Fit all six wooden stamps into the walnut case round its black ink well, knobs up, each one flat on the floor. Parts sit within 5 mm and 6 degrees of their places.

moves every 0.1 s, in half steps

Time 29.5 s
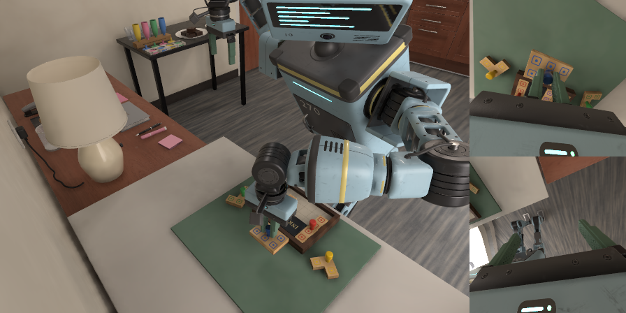C539 R484597507499600500446500584110e504550581 L516654367500600500417501555017e590593349

L550500564500416500500e530486495
L551502566502414499500e530488495
L551502566502414499500e524490497
L551500566502414499500e520490498
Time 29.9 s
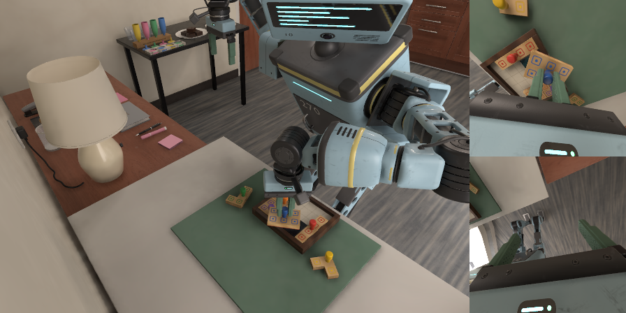C539 R484597507499600500446500584110e504550581 L528654381500600500400500494017e596590349

L550500564502414499500e516490499
L550500562500416500500e513486500
L546500557500424500500e507488502
L540498549502434499500e505488503
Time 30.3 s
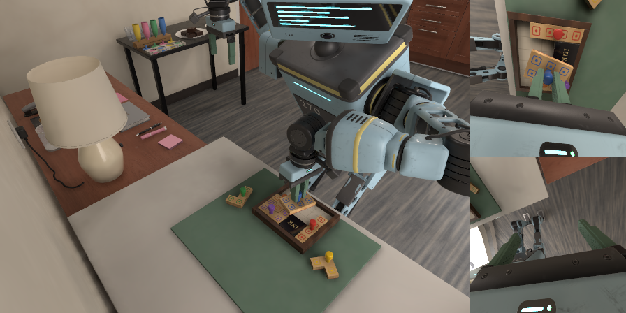C539 R484597507499600500446500584110e504550581 L538654395500600499421499439017e599587349

L532500536502448499500e503488503
L519500523500466500500e501492502
L510500514500482500500
hold
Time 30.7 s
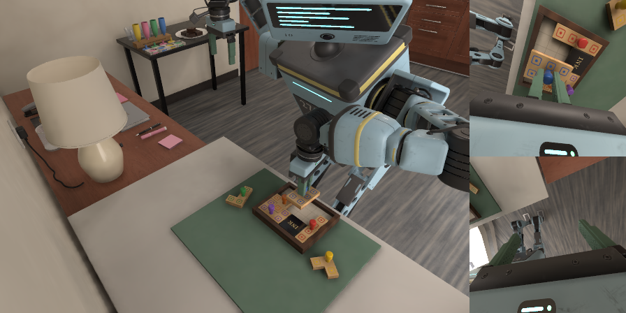C539 R484597507499600500446500584110e504551581 L542654399500600499436499423017e599585349

L501500502502498499500
L500500500
hold
L500504500
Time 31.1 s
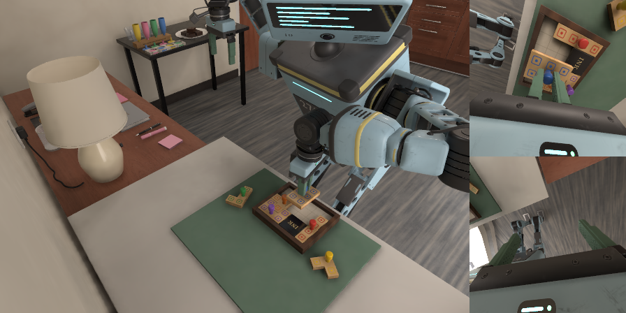C539 R484596507499600500446500584110e504550581 L542654399500600500437500422017e599585349

L500512500499500498500
L500522500
L500530500
L500530500
